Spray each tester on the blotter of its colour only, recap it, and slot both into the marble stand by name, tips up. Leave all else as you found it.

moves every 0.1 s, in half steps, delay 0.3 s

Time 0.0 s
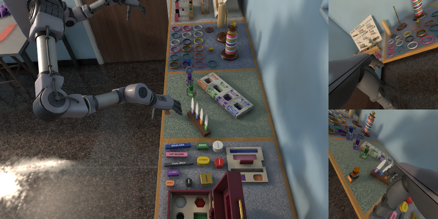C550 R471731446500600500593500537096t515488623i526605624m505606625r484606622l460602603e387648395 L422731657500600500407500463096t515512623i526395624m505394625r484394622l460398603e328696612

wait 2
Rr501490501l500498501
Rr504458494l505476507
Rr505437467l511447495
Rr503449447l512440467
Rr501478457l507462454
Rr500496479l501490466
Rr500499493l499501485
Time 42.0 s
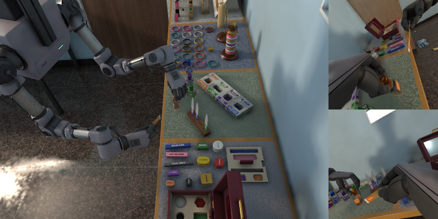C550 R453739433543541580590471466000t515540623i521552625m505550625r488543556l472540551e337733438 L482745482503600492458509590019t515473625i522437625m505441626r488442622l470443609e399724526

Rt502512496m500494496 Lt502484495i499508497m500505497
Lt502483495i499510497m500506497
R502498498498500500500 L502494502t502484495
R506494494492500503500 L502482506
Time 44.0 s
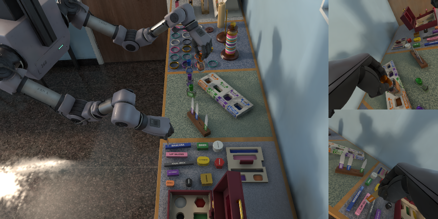C550 R473716406511599505599488502000t515540624i521552625m505550625r488543556l472540551e382707437 L521714518506600492431509571013t514468624i522438626m505441625r489445622l470444610e430702549

L515564507
L506554500
L500538498
Rt500512496m500495498 L500530500
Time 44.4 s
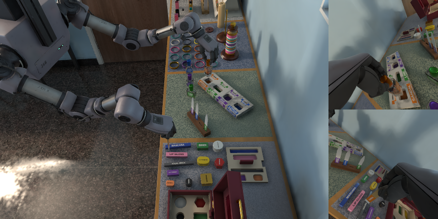C550 R474714405509600500600491503000t515540624i521552625m505550625r488543556l472540551e384705438 L528729523507600493425509566013t514468624i522438626m505441625r489445622l470444610e430701549

L500516500t504480493i499515494m500508496
L500508500
hold
hold
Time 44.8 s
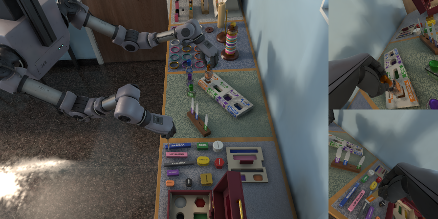C550 R474715405509600500600491503000t515540624i521552625m505550625r488543556l472540551e384705438 L528736523507600494425509566013t514468624i522438626m505441625r489445622l470444610e429703549

hold
hold
hold
hold
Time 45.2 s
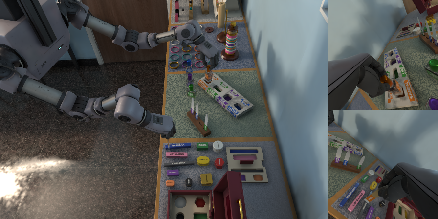C550 R474715405509600500600491503000t515540624i521553625m505550625r488543556l472540551e384705438 L528736523507600494425510566013t515468624i522438625m505442625r489445622l470444610e429703549

L502502502498500502500
L502506504496500502500
L502508506496502502500
L500510504496502502500
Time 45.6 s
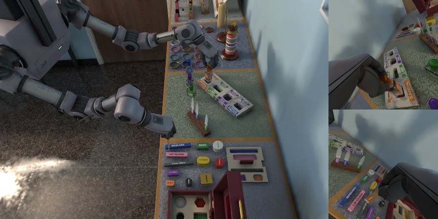C550 R474715405509600500600491503000t515540624i521553625m505550625r488543556l472540551e384706438 L528736523507600494425510566013t515468624i522438625m505442625r489445622l470444610e429703549

L500510502
L500512500
L500512500t503479493m500506498
L500512500
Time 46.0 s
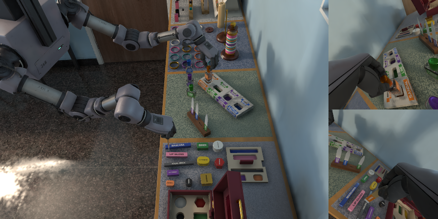C550 R474715405509600500600491503000t515540624i521553625m505550625r488543556l472540551e384706438 L528738524505599491426510566013t515468624i522438625m505442625r489445622l470444610e430702550

L500512500
L500512500
L500512500
L500510500
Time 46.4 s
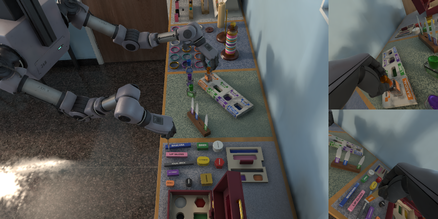C550 R474715405509600500600491503000t515540624i521553625m505550625r488543556l472540551e384706438 L528741524505599491426510566013t515468624i522438625m505442625r489445622l470444610e429702550

hold
L500502500
hold
hold
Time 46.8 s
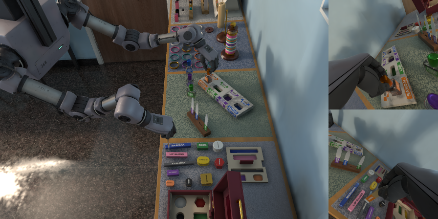C550 R474715405509600500600491503000t515540624i521553625m505550625r488543556l472540551e384705438 L528743524505599491426510566013t515468624i522438625m505442625r489445622l470444610e429702549

R512502495 Lt501488496i499509497m500504498
R529504488 Lt500499500i500501500m500501500
R564508473 Lt500501500i500499500m500499500r500499500l500499500
R594512463
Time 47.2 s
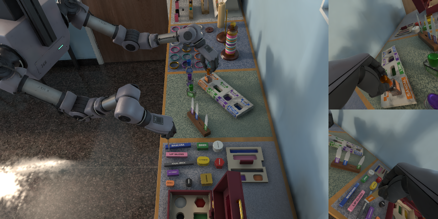C550 R475715405509600500600491503000t515540624i521553625m505550625r488543556l472540551e384705437 L528743524505599491426510566014t515469624i522438625m505442625r489445622l470444610e429702549

R599512459500498498500t502512495m500493496 Lt500500499i500499500m500499500r500498500l500498500
R588510464 L500500500t500501500m500499500r500498500
R572510469 L496494496t500504500i500496500m500495500r500495500l499495500
R551506478 L483476481500496500500t500508500i501493499m500488499r499489500l498491500
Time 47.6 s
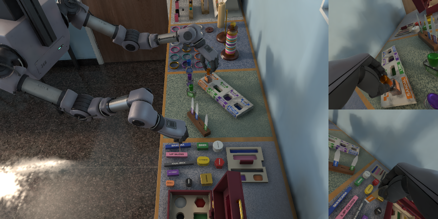C550 R488717400509600500600491503000t515540624i521553625m505550625r488543556l472540551e390697432 L528743524505599491426510566017t515470624i522436626m505440625r488445622l470444610e429703549

R529502488 L467458458502490500500t500501500i500498500m500495500r499494500l499494500
L443448432502484500500t500502500i500497500m500496500r499492500l498492500
L426448411502482500500t500503500i500495500m500496500r499492500l498491500
L419466399502480500500t500505500m500494500r499492500l498491500
